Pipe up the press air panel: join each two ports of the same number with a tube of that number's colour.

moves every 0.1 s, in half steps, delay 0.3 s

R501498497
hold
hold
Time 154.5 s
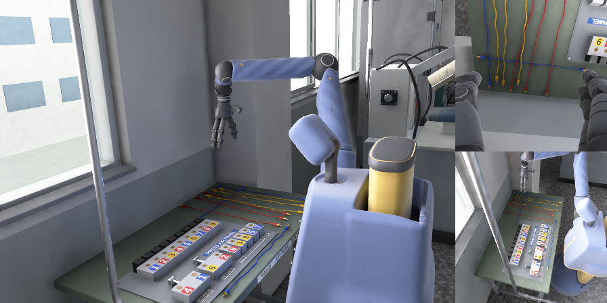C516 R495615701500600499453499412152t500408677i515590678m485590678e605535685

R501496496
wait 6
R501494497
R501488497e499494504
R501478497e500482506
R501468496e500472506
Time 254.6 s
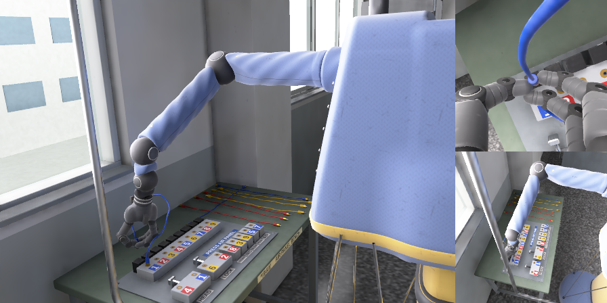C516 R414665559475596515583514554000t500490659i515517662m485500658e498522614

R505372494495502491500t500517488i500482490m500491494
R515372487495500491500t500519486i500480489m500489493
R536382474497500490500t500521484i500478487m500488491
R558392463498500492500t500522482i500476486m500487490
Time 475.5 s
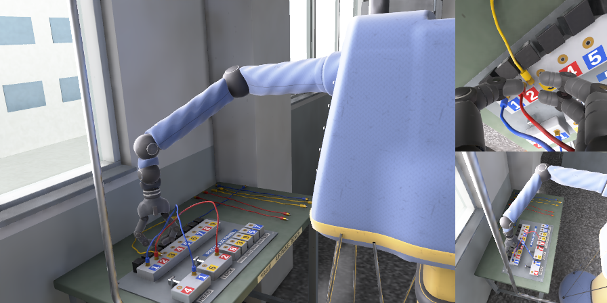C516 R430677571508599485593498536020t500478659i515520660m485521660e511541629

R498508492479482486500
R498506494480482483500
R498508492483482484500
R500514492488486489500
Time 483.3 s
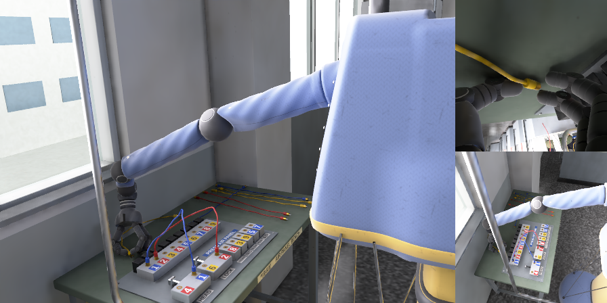C516 R399695586508584446595477480024t500476657i515526660m485520660e490573588

Rt500504499i500497498m500496499
R507500489499486498500t500508497i500494497m500493497e492504481
R511498482499468498500t500510496i500493497m500492497e483500465
R517496480501466497500t500498502i500502501m500503501e484502463
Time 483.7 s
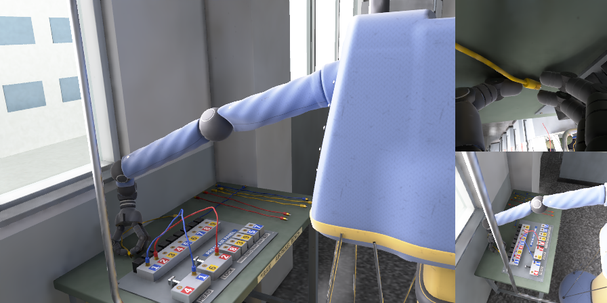C516 R399695587508584447595478480021t500477658i515521660m485520659e490573588

R512494486501480497500t500494505i500504503m500506503e492508473
R509494495500494500500t500492505i500505503e500514487
Rt500495503i500502501e501516491
Rt500496502
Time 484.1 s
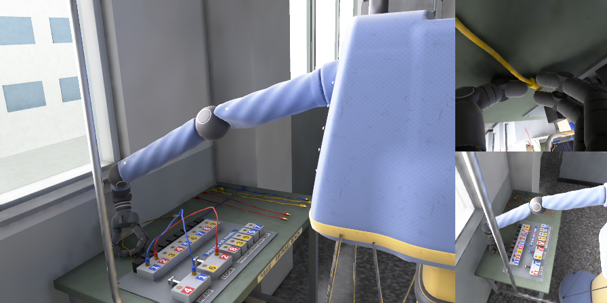C516 R400695584520584450597477499015t500480657i515519659m485518659e487570584

hold
R503496495500500500500
hold
hold
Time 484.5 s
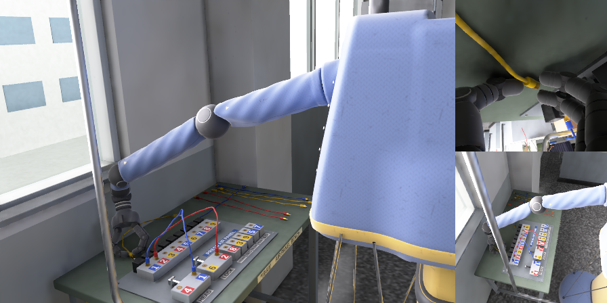C516 R401694584519584450597477500020t500477659i515521660m485520660e488569585

Rt500499501
Rt500499500
hold
Rt500500499
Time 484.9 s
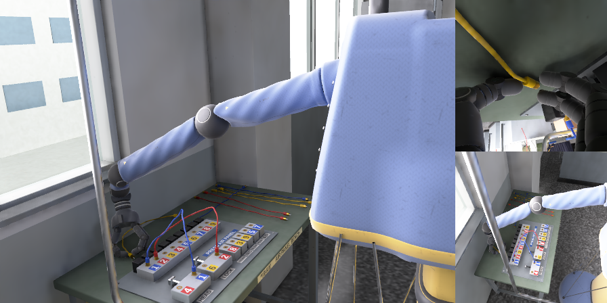C516 R401694584519584450597477500021t500476660i515521660m485520660e487569585

R504496492500498500500t500501500
R505494488500496500500
R505496488
R505498490t500501500
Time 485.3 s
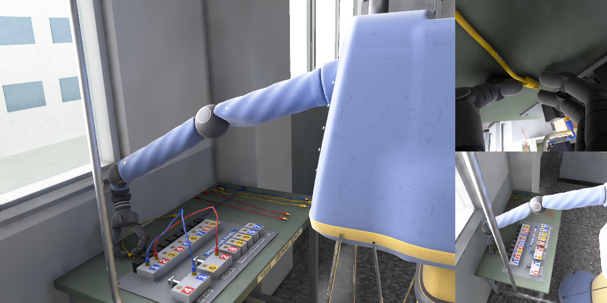C516 R401694584520584450597477500021t500476659i515521660m485520660e487569584

R506500492
hold
R505500496
hold
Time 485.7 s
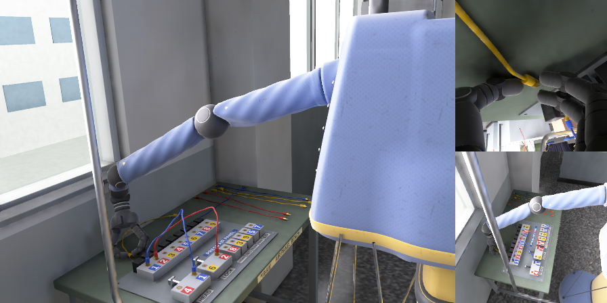C516 R401694582520584450597477502020t500478659i515521660m485520660e487569584

hold
hold
R507498496500500500500
hold
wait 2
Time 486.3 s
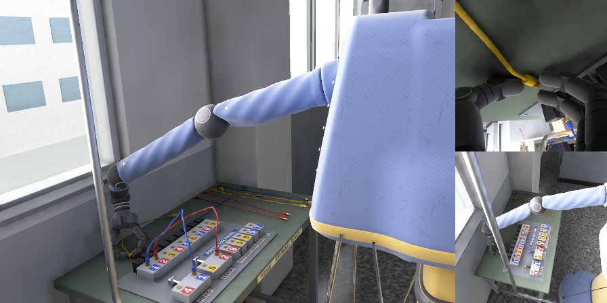C516 R401695582520584450597478502020t500478658i515521660m485520660e487569584

hold
Re499514496
R505496496e499512503
Rt500499500e497514505
Re498514507
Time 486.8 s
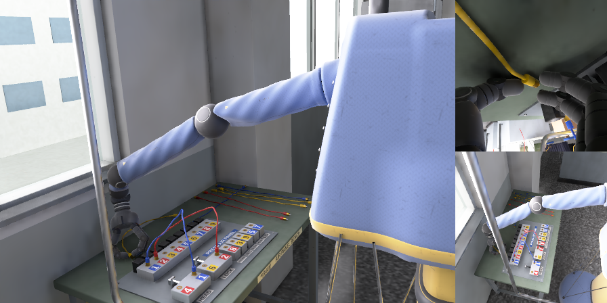C516 R401695582520584450597478502019t500478658i515521660m485520660e487568585

Re498514507
Rt500499501e497516505
Re497518505
Re497518505
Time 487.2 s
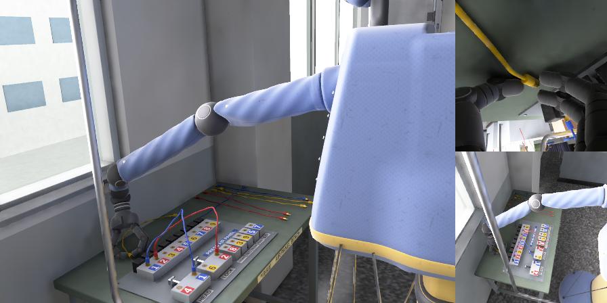C516 R401695582520584450597478502020t500478658i515521660m485520660e487567590

R503498497e498518501
Re497520497
Re496520493
Re495520491
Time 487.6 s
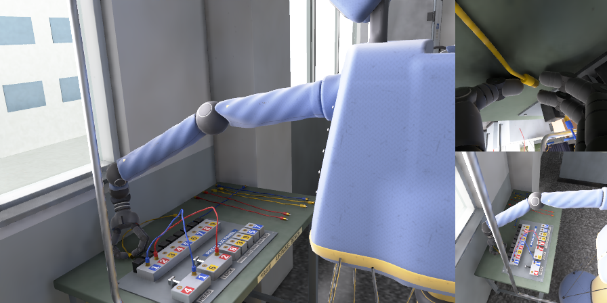C516 R401695582520584450597478502020t500478658i515521660m485520660e488567594

hold
hold
hold
hold
